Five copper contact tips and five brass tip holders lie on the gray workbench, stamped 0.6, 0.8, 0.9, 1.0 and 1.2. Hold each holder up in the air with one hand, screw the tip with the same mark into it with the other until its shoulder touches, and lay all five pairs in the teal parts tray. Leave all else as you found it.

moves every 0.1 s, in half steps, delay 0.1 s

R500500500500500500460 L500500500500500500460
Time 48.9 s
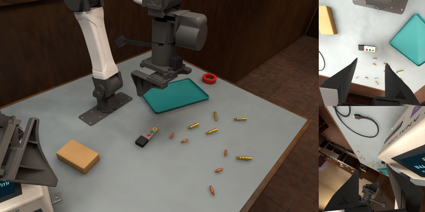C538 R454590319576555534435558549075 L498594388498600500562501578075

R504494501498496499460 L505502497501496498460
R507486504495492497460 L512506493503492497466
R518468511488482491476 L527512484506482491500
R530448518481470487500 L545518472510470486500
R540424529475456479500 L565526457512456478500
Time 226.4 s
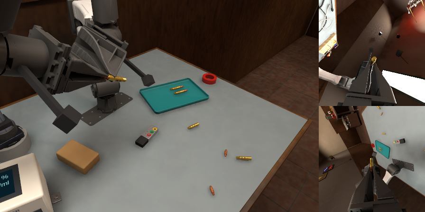C538 R478547345560535572461591488007 L485561341502492400557418508009

R497500505600552593500
R497498505600552593500
R498498506600552591500
R498496506600552591500
R498496506601552589500
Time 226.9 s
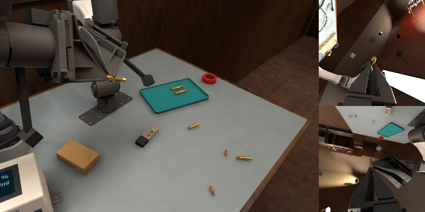C538 R477548345569525568428529563007 L485561341501492400557418507009

R500496506600552591500
R501494504601552589500
R503496505601552589500
R503496503601552589500
R504498501601552589500
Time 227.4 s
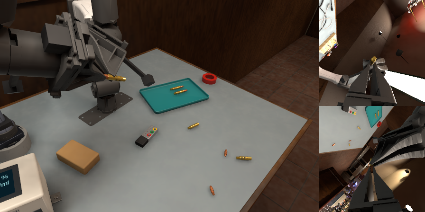C538 R477547345578527557471436571007 L485561341502491400556418508009

R504498501601554589500
R504500499601554589500
R504500499597552588500
R504502499589546579500
R502504499570538562500
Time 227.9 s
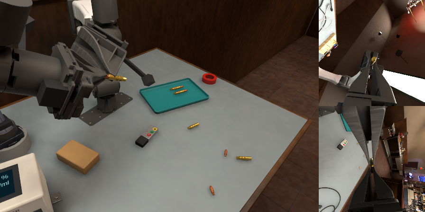C538 R478547345577540550544410504007 L485561341502491400556418508009

R502502499527514524500
R503500497480490482512
R499500502442468447500
R501498504417454424500
R504496501405450413500
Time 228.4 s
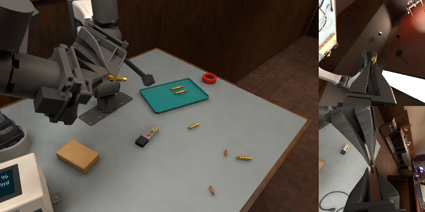C538 R477547346576540551544410506019 L485561341502492400556418508009

R504496499404448410500
R501496502402446410500
R498496506402444410500
R498498506402444410500
R499500504402444408500
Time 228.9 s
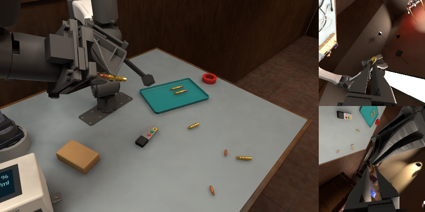C538 R477547346577528557470436571019 L485561341502492400556418508009

R499496502402444408500
R498494501402444408500
R496494501402446408500
R496496499402446408500
R496498499402446410500
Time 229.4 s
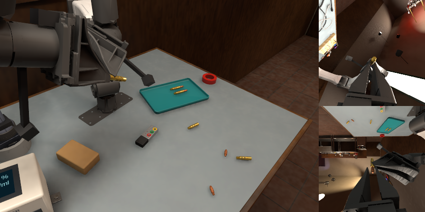C538 R478547346568525569427530562019 L485561341502492400556418508009

R498500499402444410500
R496502499400444409500
R496504499401446412500
R496502501411452421500
R496500501427458433500
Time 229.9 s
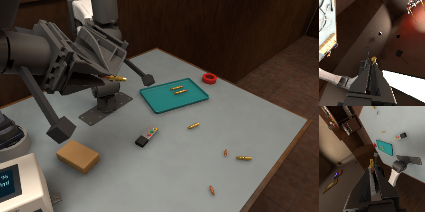C538 R478547345560535572461591488019 L485561341502492400556418508009

R496500501454472457500
R495500503477486479500
hold
hold
R499500498520512520488
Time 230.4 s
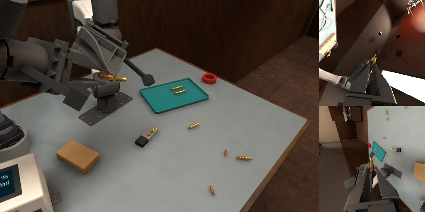C538 R477547346558540571488590459019 L485561341502492400556418508009

R496500499543524540500
R499498498570538562500
R499494502587546577500
R498490508596550583500
R498490508599552586500
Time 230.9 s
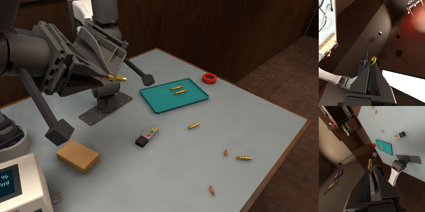C538 R477548345561533572448585505019 L485561341502492400556418508009

R500492508599552588500
R500496508600552591497
R500494508601552589500
R500494508601552589500
R502492507601552589500
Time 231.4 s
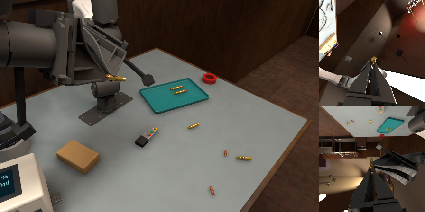C538 R477548345571525566431509571007 L485561341502492400556418508009

R503492505603552589500
R505492503601552587500
R505492503601554587500
R506494502599554586500
R506496500599554586500
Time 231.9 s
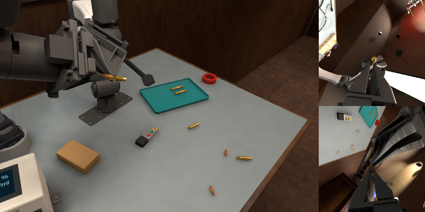C538 R477547345578530555486423562007 L485561341502492400556418508009

R506498500601554587500
R507498498599554586500
R505500497589550579500
R505502497569540562500
R505502495525516521500
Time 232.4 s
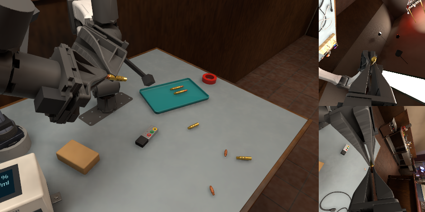C538 R477547346575542551553416491007 L485561341502492400556418508009

R505502495480492480513
R504500501442470445500
R502498501419456425500
R502498501405450415500
R502496501402446410500
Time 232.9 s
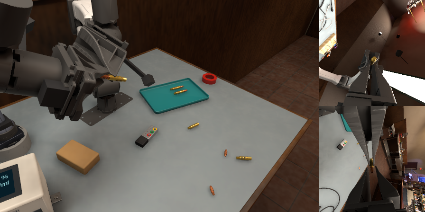C538 R478547345577537551530407521020 L485561341502492400556418508009

R502496499402446410500
R501496502402446410500
R499498504402446408500
R499498504402444408500
R497496503404446409500
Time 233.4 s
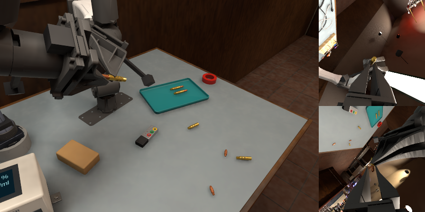C538 R478547345576526560456452576020 L485561341502492400556418508009

R498494501402444408500
R496494501402444408500
R496496501402444408500
R494496498402446408500
R496498499402446408500
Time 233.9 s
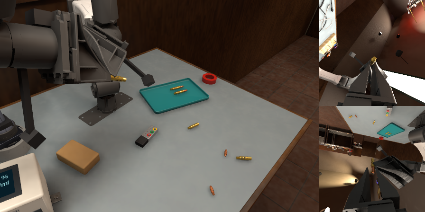C538 R478547345566526571428548550020 L485561341502492400556418508009

R496502499400446409500
R496504499403446412500
R496504501413450421500
R495502503428458436500
R495502505454472457500
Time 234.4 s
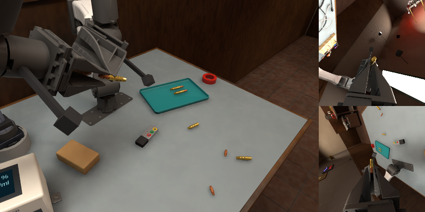C538 R478548344559537572472593475020 L485561341502492400556418508009

hold
R496504501491496494500
hold
hold
R499500498520512520487
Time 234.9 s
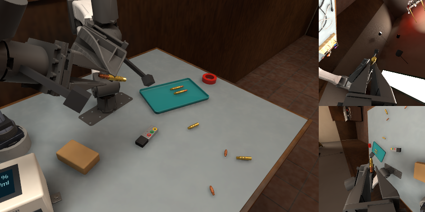C538 R478548345558540571488590459020 L485561341502492400556418508009

R496500499543524540500
R496498499568538563500
R498500499584546580497
R498498499594552589500
R497496503600554591500
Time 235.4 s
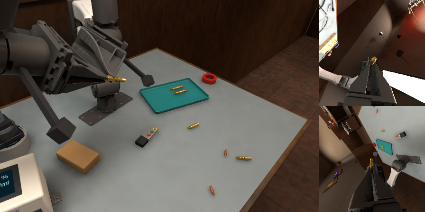C538 R477548345560533573449586504007 L485562341501492400557418507009

R497494505602554591500
R498494506600552591500
R500494506600552591500
R500492506600552591500
R500492506601552589500
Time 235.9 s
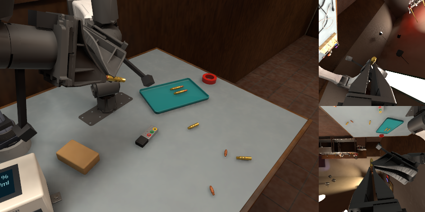C538 R477548345570525566430509571007 L485561341501492400557418507009

R503492505601554587500
R503492503601554589500
R503492503599554586500
R506492502601554589500
R506494500601554589500
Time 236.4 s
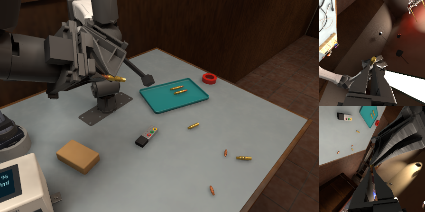C538 R477548345578530555486423562007 L485561341501492400557418507009

R506496500601554587500
R506498500599554586500
R505500497587548577500
R505500495569538562500
R502502499525514523500
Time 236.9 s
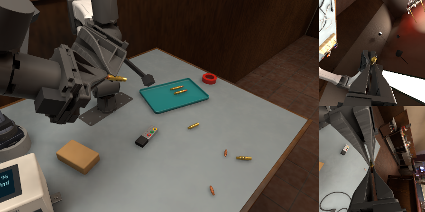C538 R477547345575542551553416491007 L485561341502492400557418508009

R503502495480492480512
R500500500442470445500
R499500502419456425500
R500500500407450415500
R502496499404448410500
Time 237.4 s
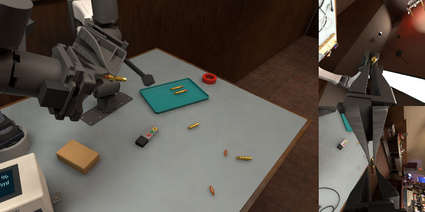C538 R477548346577537552530407521019 L485561341502492400557418508009

R502496501402446408500
R501496502402446408500
R499498504402446408500
R499498504402446410500
R498496501402446408500
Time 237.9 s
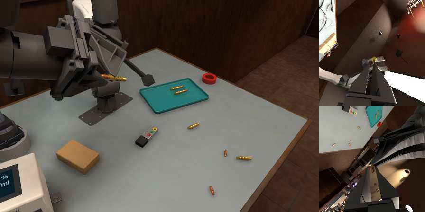C538 R477548346576526560456452576019 L485561341502492400557418508009

R498492501403444406500
R496490499403444406500
R496492501402444408500
R498498499402446410500
R498504499402446410500
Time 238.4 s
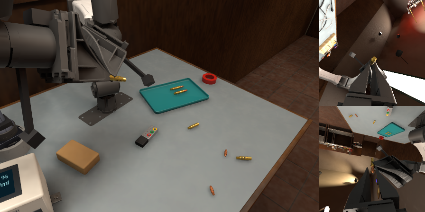C538 R477547345566526571428548550019 L485561341502492400557418508009

R498506499402446410500
R496504499403446412500
R496500499413452421500
R496500501429460434500
R495500503454472457500
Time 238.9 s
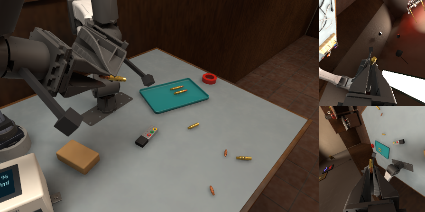C538 R478548344559537572472593475019 L485561341502492400557418508009

R495502503477486479500
hold
hold
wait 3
R496502499520512520488
R496502499543524540500
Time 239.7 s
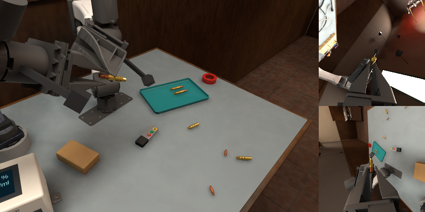C538 R478548345558540572488591460019 L485561341502492400557418508009

R498500499568538563500
R498500499584546580497
R498498499594552589500
R497496503598552592500
R498496506600552593500
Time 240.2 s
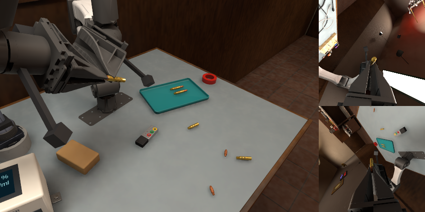C538 R478548345561531573444582513007 L485562341501492400557418507009

R498494506600552591500
R498494506600552591500
R500492506600554591500
R500492506600552591500
R501490504601552589500
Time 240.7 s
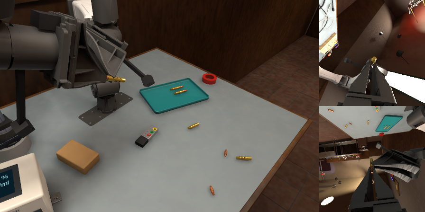C538 R477548345571525566433499574007 L485562341501492400557418507009

R503490505601552589500
R503490503599554588500
R503492503599554588500
R504492501599554586500
R506496502601554589500
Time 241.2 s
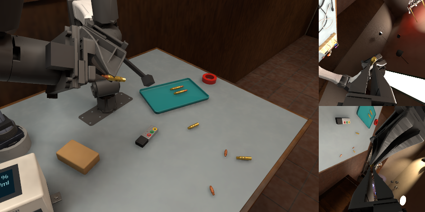C538 R477547345578531554494418556007 L485561341501492400557418508009

R504498499597552586500
R504498499587548577500
R502500499569538562500
R505500497525516521500
R505500497480492480512
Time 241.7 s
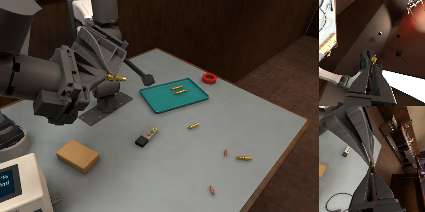C538 R477547346574543552557419486007 L485561341502492400556418508009

R502500499442470445500
R499500502419456425500
R501498502407450413500
R501496502404448410500
R502496501402446408500
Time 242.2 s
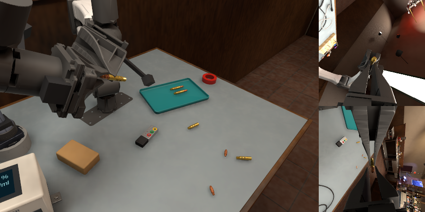C538 R477547346578536552524407529019 L485561341502492400556418508009

R499498504400444407500
R499500504402444408500
R499500504402446408500
R499496502402446408500
R498496501402446408500
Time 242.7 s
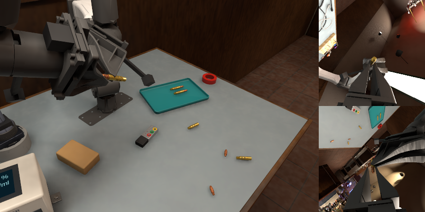C538 R477548346575525562450461577019 L485561341502492400556418508009

R498496499404444409500
R496496499402444408500
R496498499402446408500
R496500499402446408500
R498502499402446410500
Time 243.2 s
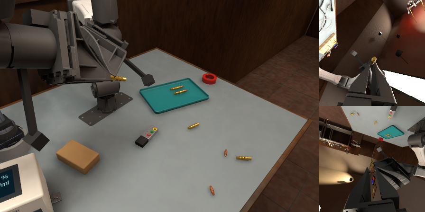C538 R478547345565527571429556543019 L485561341502492400556418508009

R498502499402446410500
R496500501412452419500
R496500501427458433500
R496500501454474457500
R495500503477486479500
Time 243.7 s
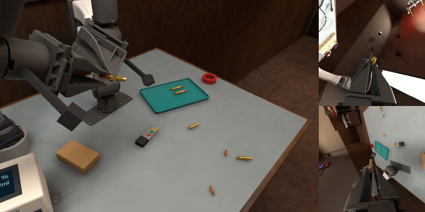C538 R478548345558538572477593470019 L485561341502492400556418508009

hold
hold
hold
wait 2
R498500499516510517489
R498500499538522537500
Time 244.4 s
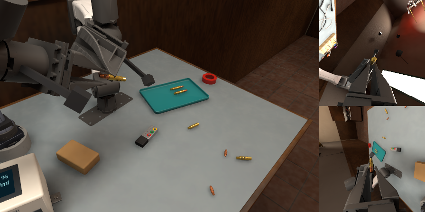C538 R478548345557540572487591460019 L485561341502492400556418508009

R499500498561534558500
R498500499574542571497
R497498503583546578500
R500498500586548581500
R498498506588546581500
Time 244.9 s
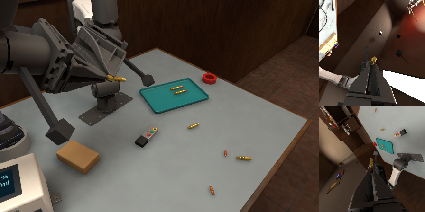C538 R477548345560532573447585507007 L485561341501492400557418507009

R498496506590546582500
R498496506590546584500
R498494506586544581500
R500494506578540572500
R500494506567534559500
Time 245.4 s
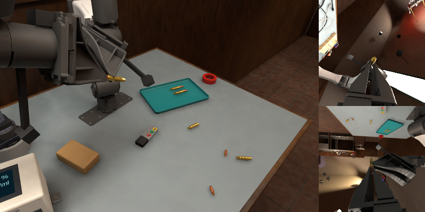C538 R477548345569525568428518567007 L485561341501492400557418507009

R503494505544522538500
R503494505524512519513
hold
hold
hold
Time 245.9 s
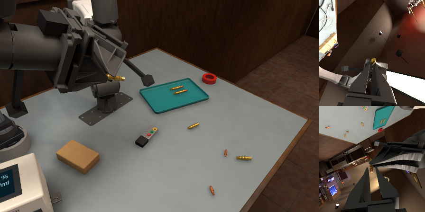C538 R477547346573524564440477577020 L485561341501492400557418507009

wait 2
R504500501499498498500
R504500501482490483500
R502500501462478463500
R503500497443468443500
R500500500425458431500
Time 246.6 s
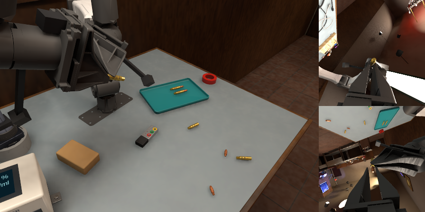C538 R478547346571524566433495574020 L485561341501492400557418507009

R498500501417454422500
R496500501414452419500
R494500498414452417500
R496500499412450417500
R496502499412450417500
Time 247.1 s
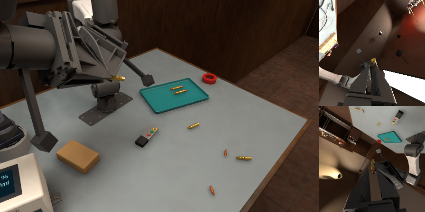C538 R478548346562529573435570528020 L485561341501492400557418507009

R498502499414452419500
R496500499422458428500
R496500501435464441500
R496500501458476462500
R495500503
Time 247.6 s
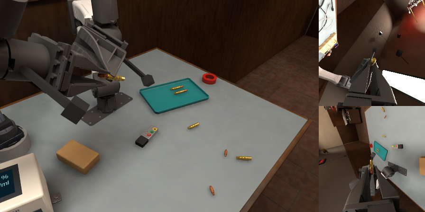C538 R478548345558539572482592465020 L485561341501492400557418507009

hold
hold
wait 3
R491498494 L505498505
R487492486499502502500 L513504512498500501500
R477484477 L530518518500494508500
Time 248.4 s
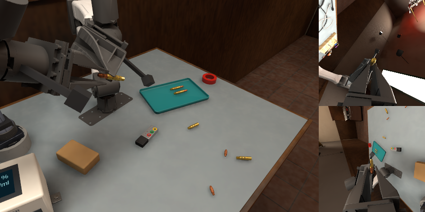C538 R477547345557540572488591460020 L485561341501491400557418508009

R473478470501504502500 L548530523504484516500
R473476470501504502500 L568538524509472529500
R477480477 L584544526511462538500
R485486488 L599554534512454549500
L606558547511446553500
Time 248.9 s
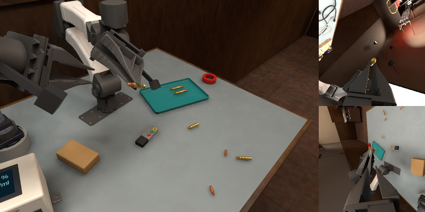C538 R473544340558541571485590460020 L499569346520499402569429515009

R497492497500500500500 L605556557507442553500
L599554563505440551500
L591554572504438549500
L586554581502436548500
L576556586500434548500
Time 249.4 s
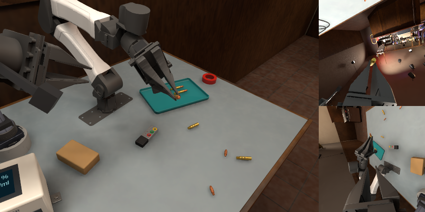C538 R472544340558541570484590460020 L520583359557521420579458545009

L571556593497434545500
L559556598495432542500
L553554605494432540500
L544554609494430540500
L539552610494428538500
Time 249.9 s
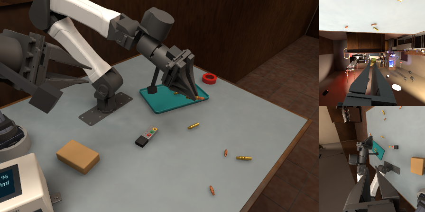C538 R472544340558541570484590460020 L533597380578544455556484581009

L529550611493426535500
L518548612494426531500
L509544614494424530500
L503540615495424528500
L494536616495422526500
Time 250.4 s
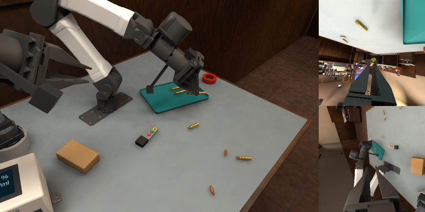C538 R472544340558541570484590460020 L537608404577564496507497600009

L484536616496424524500
L481540605497430520500
L480548590498438516500
L486556560499456510500
L492564537500474506500
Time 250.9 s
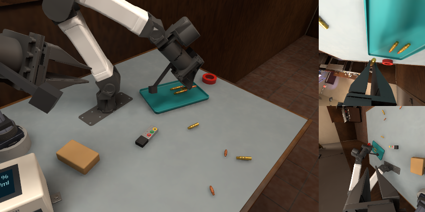C538 R472544340558541570484590460020 L533618426557576530457497590009

L493562517
L496552507
L497536503
L497526503501498498500
L497522503
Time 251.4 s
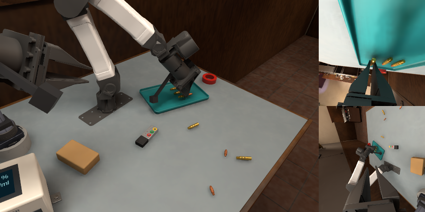C538 R472544340558541570484590460020 L532629428553578534451496587009

L498520501
L499514502
hold
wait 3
L487510501
L487508501500498506513
